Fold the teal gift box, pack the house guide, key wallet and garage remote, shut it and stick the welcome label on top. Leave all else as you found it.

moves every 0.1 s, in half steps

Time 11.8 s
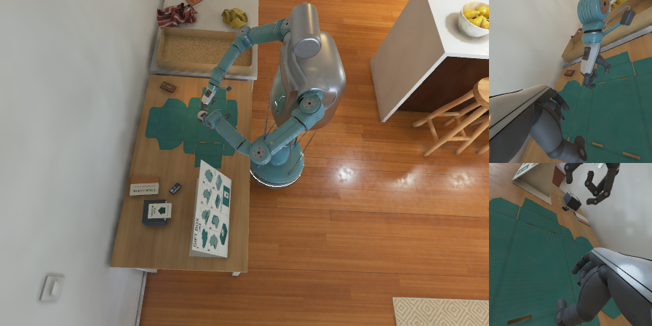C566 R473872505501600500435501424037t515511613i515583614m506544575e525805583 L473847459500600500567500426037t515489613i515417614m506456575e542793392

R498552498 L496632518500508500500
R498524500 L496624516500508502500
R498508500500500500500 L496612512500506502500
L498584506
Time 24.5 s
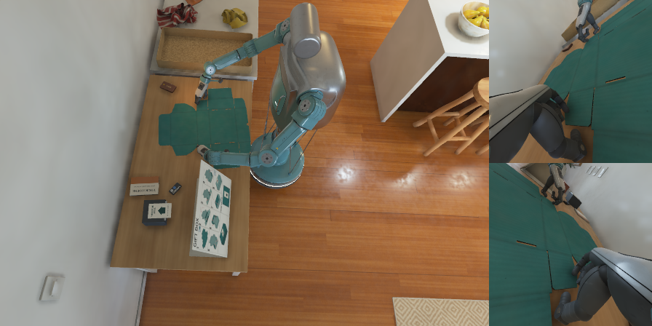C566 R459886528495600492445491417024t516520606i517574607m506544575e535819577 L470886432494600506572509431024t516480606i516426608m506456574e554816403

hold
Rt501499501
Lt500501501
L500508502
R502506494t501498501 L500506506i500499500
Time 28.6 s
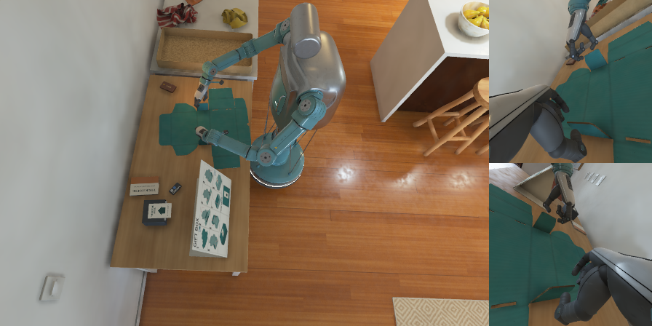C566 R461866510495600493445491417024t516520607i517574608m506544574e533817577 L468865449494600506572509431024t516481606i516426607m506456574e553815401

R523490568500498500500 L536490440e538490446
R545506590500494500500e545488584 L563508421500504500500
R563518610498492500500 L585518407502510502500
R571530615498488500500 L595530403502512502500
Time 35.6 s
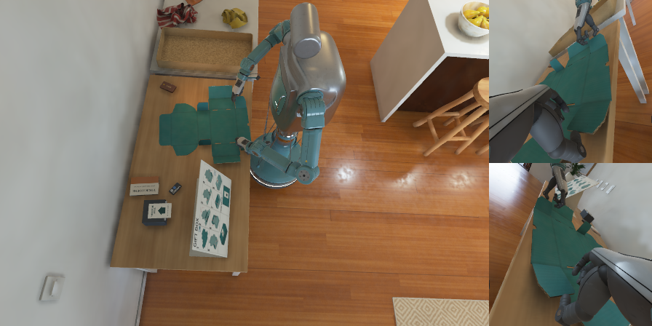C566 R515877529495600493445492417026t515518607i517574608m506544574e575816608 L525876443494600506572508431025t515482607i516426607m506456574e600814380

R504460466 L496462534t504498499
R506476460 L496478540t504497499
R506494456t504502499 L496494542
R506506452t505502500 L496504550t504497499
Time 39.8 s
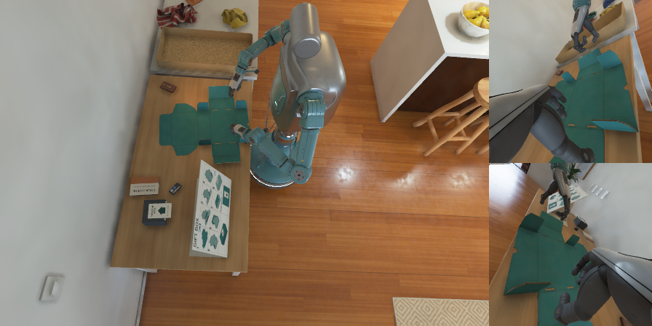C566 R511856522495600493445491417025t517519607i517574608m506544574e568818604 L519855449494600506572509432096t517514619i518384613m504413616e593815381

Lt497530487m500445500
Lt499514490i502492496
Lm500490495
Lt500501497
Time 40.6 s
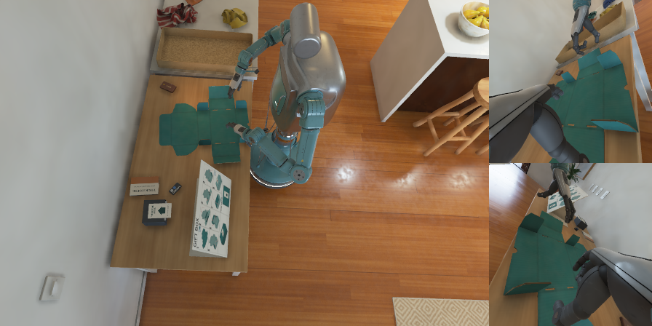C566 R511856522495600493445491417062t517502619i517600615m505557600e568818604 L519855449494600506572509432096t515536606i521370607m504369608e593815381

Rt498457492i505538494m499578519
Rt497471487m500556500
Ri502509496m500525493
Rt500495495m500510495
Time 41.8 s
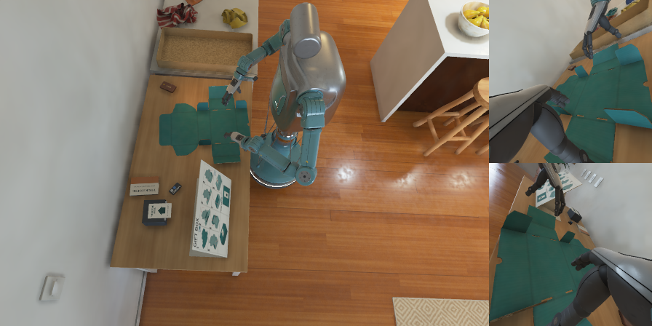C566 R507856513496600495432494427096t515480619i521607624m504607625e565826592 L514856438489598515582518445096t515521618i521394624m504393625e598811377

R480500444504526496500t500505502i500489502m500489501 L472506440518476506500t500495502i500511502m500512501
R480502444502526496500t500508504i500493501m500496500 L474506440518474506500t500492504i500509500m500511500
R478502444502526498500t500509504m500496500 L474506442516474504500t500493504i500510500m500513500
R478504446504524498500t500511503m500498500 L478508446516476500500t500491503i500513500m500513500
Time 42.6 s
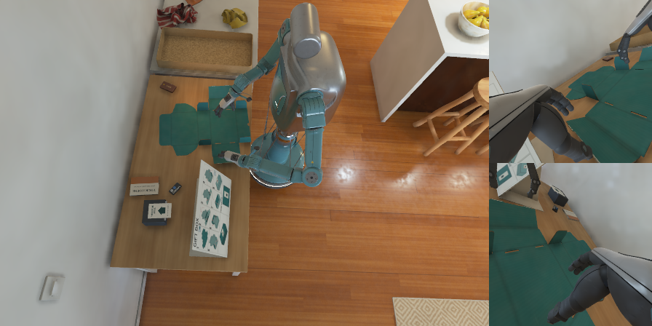C566 R499860490500600500413500451081t515498626i521594626m504596625e558834562 L506860417485593533596522483066t515499624i521418625m504417625e603807374

R486534458500504500500e468490484 L500514466514478480500t500487500
R488536462e478494484 L500514468514478480500t500497500i500503500m500502500
R492536466e490498482 L500516472514480480500t501490500i500509500m500505500
R494536474 L500518476512484484500t500499500i501500500m500500501
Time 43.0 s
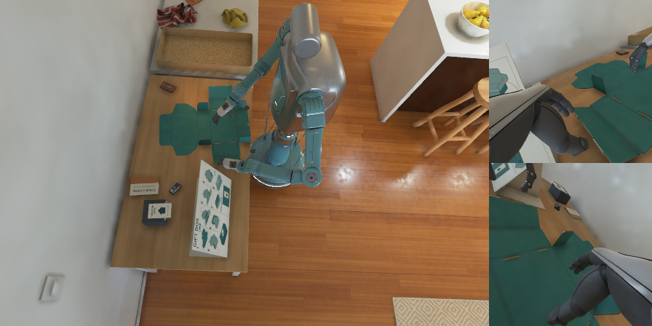C566 R497868482500600500412500452086t515496624i521597626m504598625e553833557 L506863411493591541600508500051t515488624i521424625m504421625e603807374

R494534480 L500524482508488488500t500490500i500503500m500502500
R498532488 L500530490506492492500t500501500i500495500m500498500
R500530494 L500532498t500501500
R500526498 L500532502
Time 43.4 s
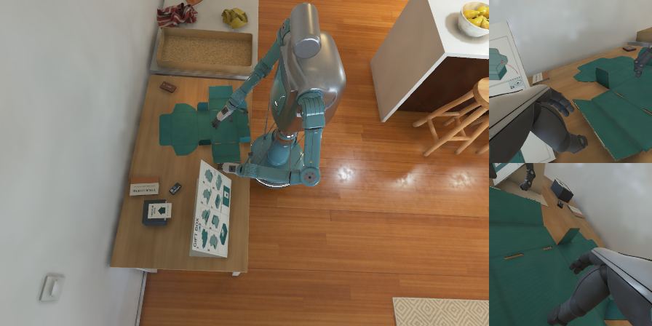C566 R496875480500600500412500452086t515496624i521597626m504598625e553833555 L506869409495590544600503505052t515487624i521419625m504419625e602809376

R500522500 L500530504500500500500
R500518500 L500522502
R500512500 L500516502
L500510500
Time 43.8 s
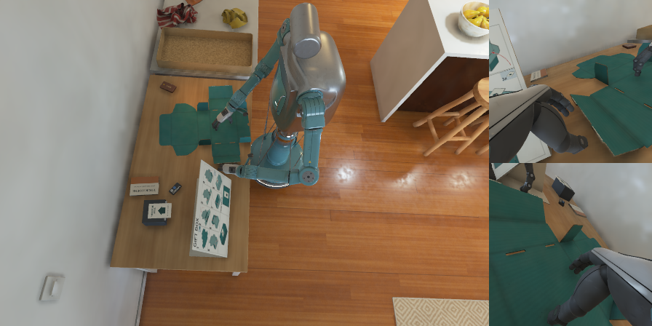C566 R496878480500600500412500452086t515496624i521597626m504598625e554834555 L506874410495590544600503505053t515487624i521419625m504419625e601811378

R500502500
hold
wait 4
R500498500
hold
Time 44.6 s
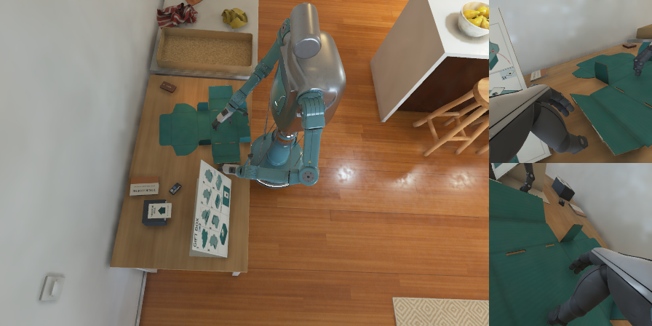C566 R496878480500600500412500452086t515496624i521597626m504598625e554834555 L506874410495590544600503505053t515487624i521419625m504419625e601812378

hold
R500500502
hold
R502502500
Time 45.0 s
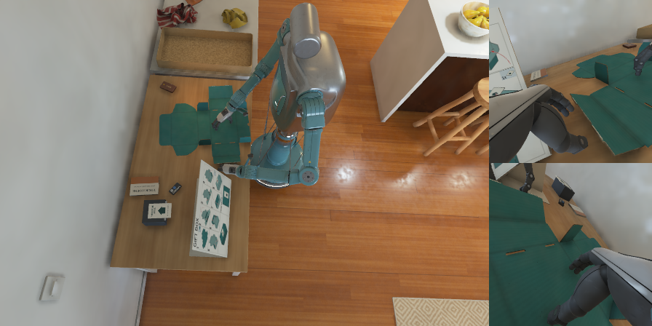C566 R496878480500600500412500452086t515496624i521597626m504598625e554834555 L506874410495590544600503505053t515487624i521419625m504419625e601812378

R502516500
R504530500 L500504504502500500500
R502532500 L498522520506500500500
R500526500 L498540540508500500500
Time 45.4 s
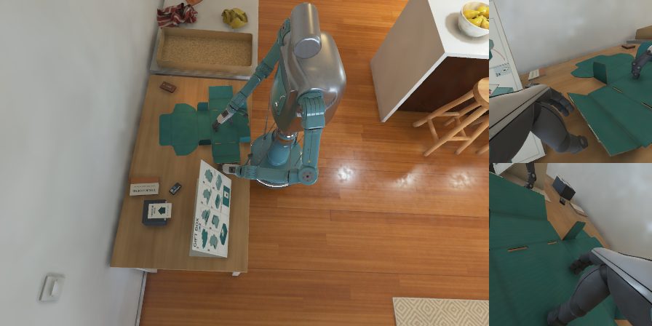C566 R496881480499600499412499452086t515495624i521597626m504596625e555834555 L506877413495588547600503505053t515487624i521419625m504419625e601813379

R504526502 L496534550498500500500
Rm501503501 L494516552482500498500
Rt501502501 L494506554468500496500
Rm501505502 L492504550460500496500
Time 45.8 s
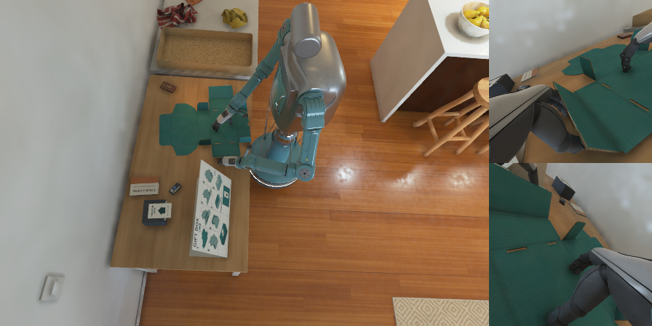C566 R496882479499600499412499452086t514494624i521597626m503595624e555834554 L506881423496594533600502504053t515487624i521419625m504419625e600821387

Rt502503501 L492502538470500496500
Rm502506502 L494496528486500498500i501500500
L496484522
R506526504502500496500m502507502 L496468520498500500500
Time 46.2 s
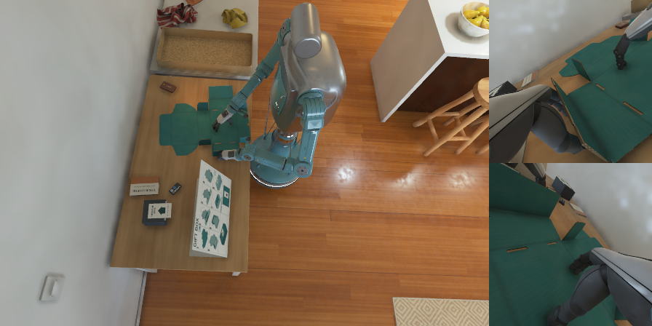C566 R496881479498600499412498452086t514495624i521597626m504595625e555834554 L505879428497597523600502505053t515487624i520419625m504419625e599826394

Rt502503501 L494456526
Rm502508501 L494452532
Rt503504501m502509501 L494452540
L494456544i503499501
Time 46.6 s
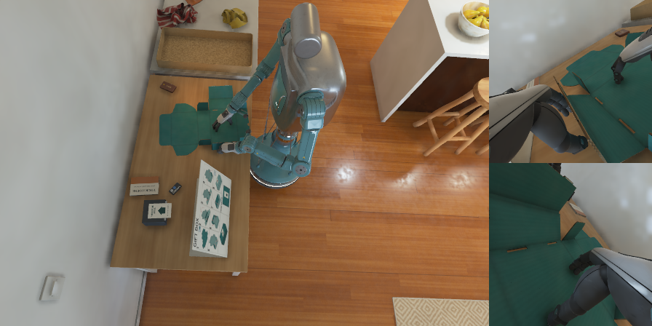C566 R496881479498600499412498453086t514495625i521597626m504595625e556834554 L504868434496598522600503506053t515487624i520420625m504419625e597827395

Rt503503500m502510501 L494462544
R504524504t502503500i500498500m501501501 L494466538
R504508506t501508500i500492500m500493500 L496462508
R502486508t501513500i500489500m500489500 L500456476
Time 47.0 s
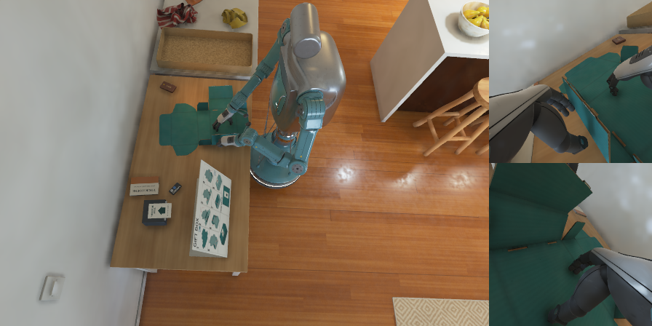C566 R496881480499600500412499452077t515500624i521592626m504594626e556834555 L503860438497597522600502505054t515487624i522419626m504419625e593828397

R500446510t500512500i500489500 L504458466
R496412512500498498500t500511500i500489500m500489500e476490514 L504460478i500500499
R490414520500486500500t500511500i500489500m500488500e464484526 L500452494i499500499
R480432530502474502500t500511500i500488500m500488500 L498446510t500503500i499497500m500497500
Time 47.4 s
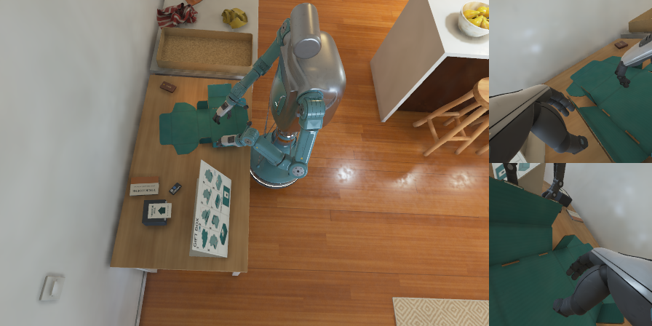C566 R495865483499600500416499446047t516515624i521577626m504577626e551832558 L504850435497597522600502505054t515487624i522419625m504419625e592825392

R470454538502460502500t500510500i500495500m500494500 L496458540498504500500t500508500i499491500m500492500
R462472546502448502500t500504500i500494500m500494500 L495478570494510500500t500513500i499485500m500487500
R458480550502442504500t500503500 L493502588488516500500t500514500i500487500m500487500
R456480550502442504500t500499500i500498500m500499500 L495522594484520500500t500509500
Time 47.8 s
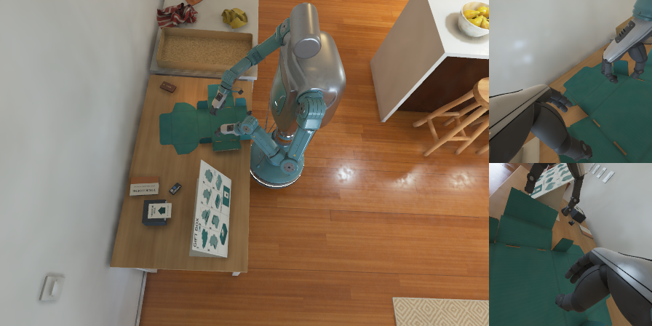C566 R487859493496600501442499419033t516522625i521570626m504570626e541825571 L503847450499599516600502496083t515502625i521403626m504405625e583827399

R458482550502442504500t500511498i500492498m500496499 L497534594482524500500i500498500
R458482550500442504500t500502500i500499500m500499500 L497538594482526500500
R458482550500442504500t500505499i500497499m500498499 L495540594484524500500
R456486548502444504500t500497501i500504501m500501500 L491544590486520500500
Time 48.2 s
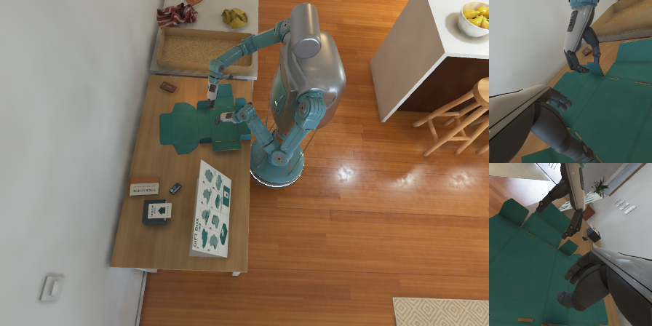C566 R478855504492600500481498402025t516527624i521566625m504568625e532815580 L502855469501600503598500478086t515504624i521402626m504403625e574831411

R452500542502454502500 L483552580490514502500
R446512534500466502500 L477558572496508502500
R452522522500480502500 L476562558
R464524512 L478560544
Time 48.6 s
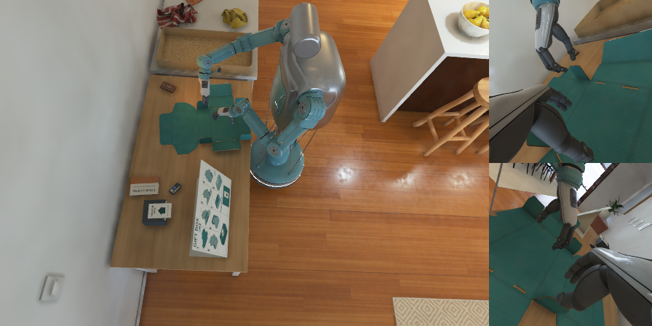C566 R468858511491600498502499400030t515524625i521570626m504569625e525809578 L497868484500600500596500473086t515504625i521402626m504403625e570832423

R482516504502498500500 L486556524
L494550510
L498536502
L500524500
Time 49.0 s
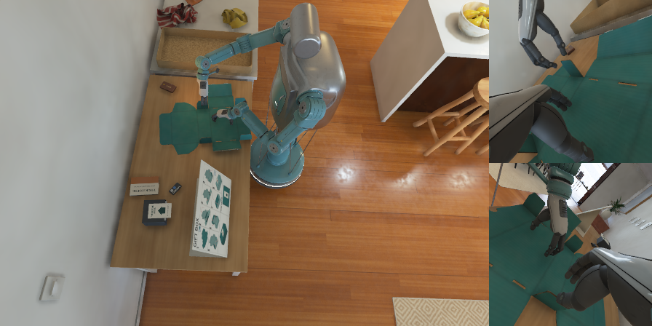C566 R466859511491600499503499400030t515524625i521570626m504569625e524809576 L496877486500600500596500473086t515504625i521402626m504403625e570833427

hold
hold
L500502498
hold
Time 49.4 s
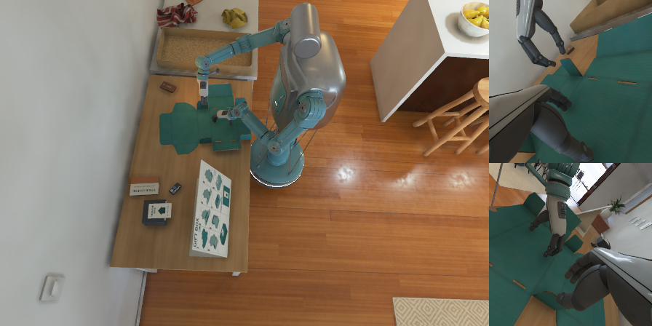C566 R466859511491600499503499400030t515524625i521570626m504569625e524809576 L496878486500600500596500473086t515504625i521402626m504403625e571833427

hold
Re508514488
R498500500e516528474
Re518532466
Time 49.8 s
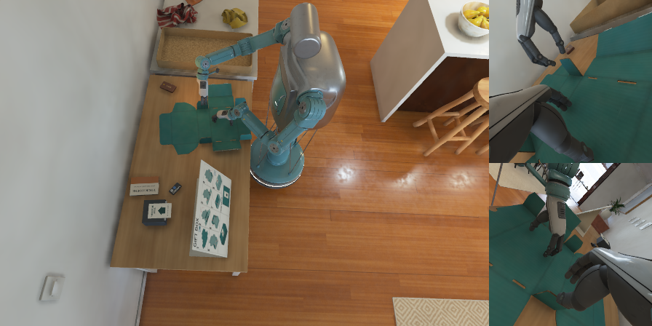C566 R466859511491600499503499400030t515524625i521570626m504569625e526812573 L496878486500600500596500473086t515504625i521402626m504403625e571833427

Re518530466
Re518526464
Re518524460
Re516520462
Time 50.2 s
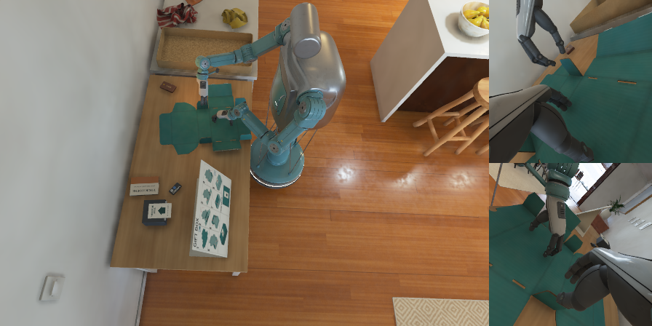C566 R466859511491600499503499400030t515524625i521570626m504569625e530817565 L496878486500600500596500473086t515504625i521402626m504403625e571833427

R502502500
hold
hold
hold
R496532508500498500500 L500514512500498500500
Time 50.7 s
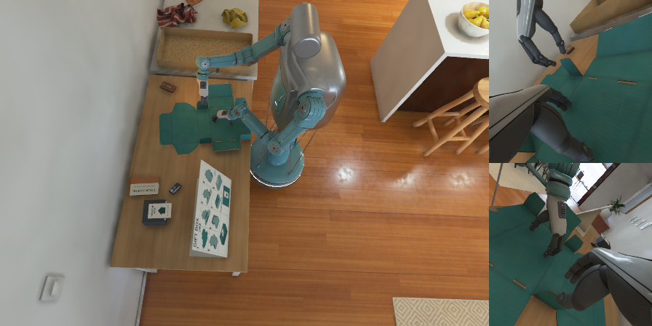C566 R466859511491600499503499400030t515524625i521570626m504569625e531819563 L496878486500600500596500473086t515504625i521402626m504403625e571833427

R492562516500494500500t500504500i500496500m500498500 L498530522500494500500
R496566512t500506500i500494500m500495500 L498532520
R498552502i500494500 L500524508
R500532498t500502499i500498499m499500500 L504522500m501497501
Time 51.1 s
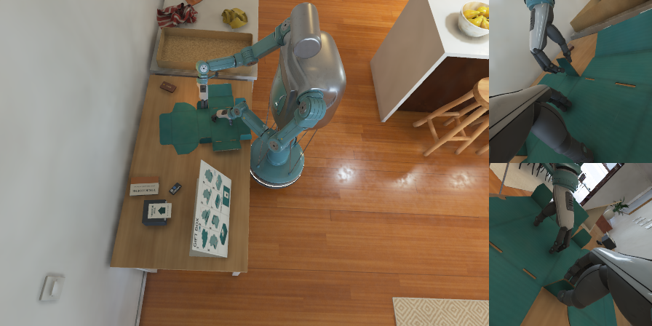C566 R465871513492600499505499400021t516529625i521564626m504565625e530819561 L495882489499600501597502476087t514505624i521402626m503405625e571834431

Rt500506499i500495499m500499500 L506522498
Rt500501500i500499500m500498500 Lm501496501
Rt500503499i500498499m500498499 Lt502498500
Rt499500500i500499500m500498500 Lm502495501
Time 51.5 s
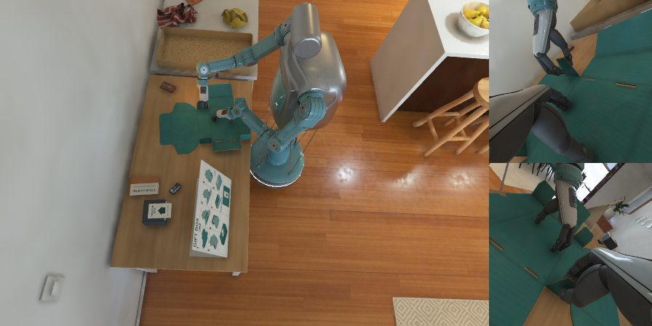C566 R465873513491600499505499400014t516533624i521561625m504563625e531819561 L495882489499600501597502476087t514505624i521402626m503405624e571834431

Rt499503500i500496500m500496500 Lt503498501
Ri500498501 Lt503497501m502494502
Rt500503500i500496500m500496500
Rt500503500i500495500m500496500 Lt503497501
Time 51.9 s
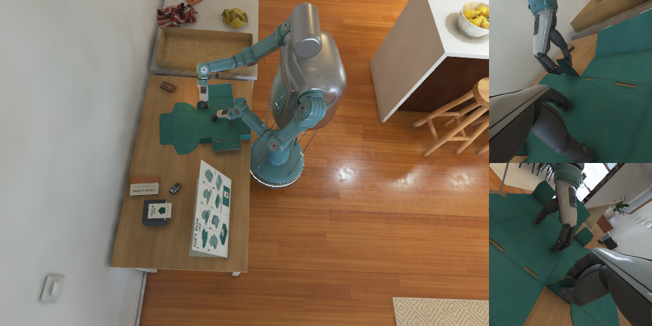C566 R465873513491600499505499400008t515535624i521557625m504559625e531819561 L495881489498600501597502476086t514505624i521402626m504404625e571834431

Rt500503500i500495500m500496500 Lt504497501m502493501
Rt500503500i500495500m500495500
Rt500504500i500495500m500495500 Lm502492501
Rt500504500m500495500
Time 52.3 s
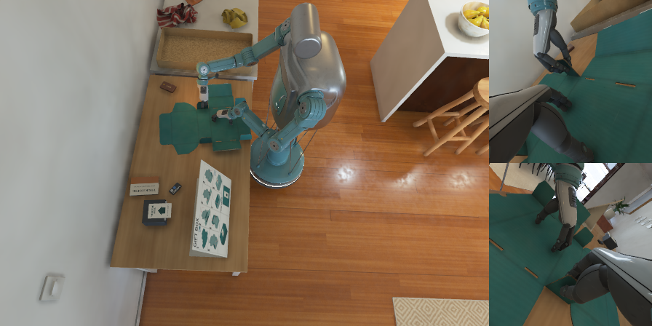C566 R465873513491600499505499400001t515537625i521552626m504554626e531819561 L495881489498600501597502476086t514504624i521402626m504404625e571834431

Rt501507498i500495498m500498499
Rt502518493i499488494m501496497 L504524500t504497500m501492500
Rt504528487i498483491m501492495 Lm501492500
Rt504527487i498482491 Lm501491500
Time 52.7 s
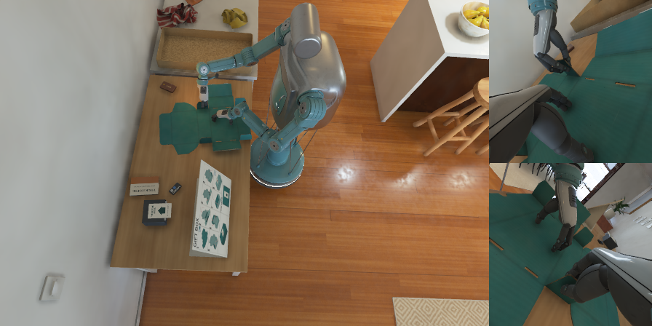C566 R465873513491600499505499400000t515540624i522551625m505553625e531819561 L495881489498600501597502476087t514505624i521402626m504404625e571834431

Rt504527487i497481491m500490495
Lt505496501
Lm501491500
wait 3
Lt505495502m500492501
R496502502 Lt506495502m500493501
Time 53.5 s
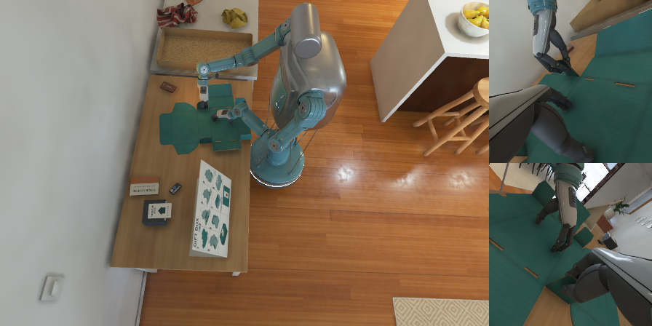C566 R465873513491600499505499400000t515540624i522551625m504553625e531819561 L495881489498600501597502476088t514505624i521402626m505401625e571834431

hold
Lt504497501m500496500
R496502500 Lt502495501i500503501m500501500
Lt501491501i500506501m500503500
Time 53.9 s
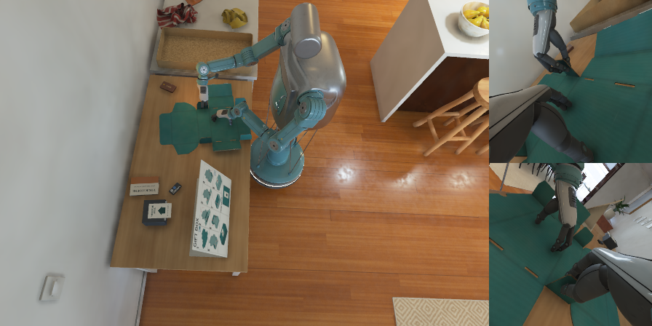C566 R465873513492600499505499400000t515540624i522551625m504553625e530819561 L495882489499600501597501476087t514505625i521404626m504401625e571834431

R498502500500500502500 Lt501488502i500507501m500504501
R504502502498500512500
R514504502496500526500 Lt502489502i500503501
R526504504494500540500 Li500502500
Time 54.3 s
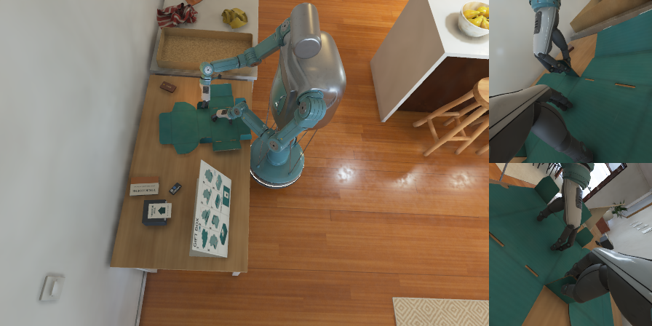C566 R466872513478597497505498400000t515540624i522551625m504553625e535823564 L495882490498600501597502476085t513505625i521407627m504402625e571834431

R538504506494500546500e598552539 Lt502490501
R542506506496500534500e584540529 Lt502488501i500503500
R544508506498500516500
R542514506 Lt502490501i500501500
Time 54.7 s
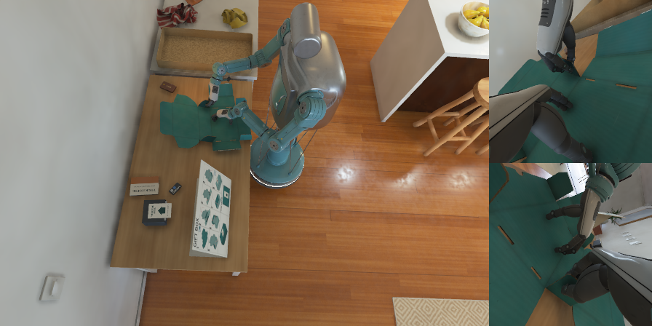C566 R473871514457590494505496400000t514540624i522551625m504553625e552831570 L495881490498600501597502476084t513504624i521408626m504403625e571834431

R542520506500498498500t506527487i497480490 Lt502492501i500499500m500502500
R540526506 Lt502494501i500498500
R540532506 Lt502496501m500501500
R536540506 Lt502497501i500497500
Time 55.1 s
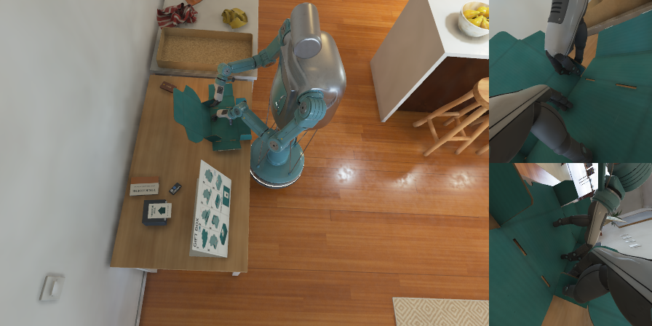C566 R479874515456589494506496400000t512540623i521551626m504553624e558832573 L495882490499600501597502476084t513504624i521407626m504403625e571834431

R530542504
R524542504 Lt502498500i500496499
R516540504t510527487 L504518494m500500501
R508532504 L504494494t502499500
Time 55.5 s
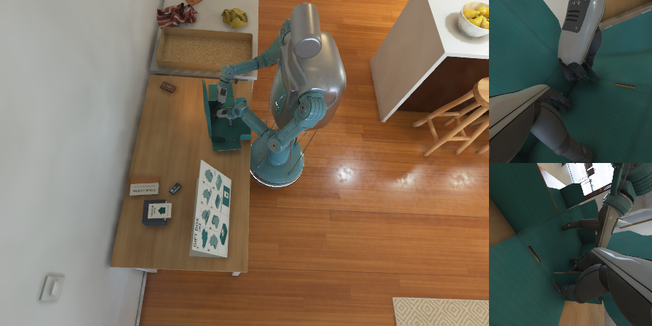C566 R483879515456590493506496400000t513540623i521552626m504552624e562833574 L495881490499600501597501476085t514503624i521404626m504402625e571834431

L506464494t502495501i500501500m500502501e494496490
R502514502 L512442488t501486502i499509501m500506500e498496480
L526438480t501476501i499516501m500509500
L544428466498502500500t500502499i500499499m500501499
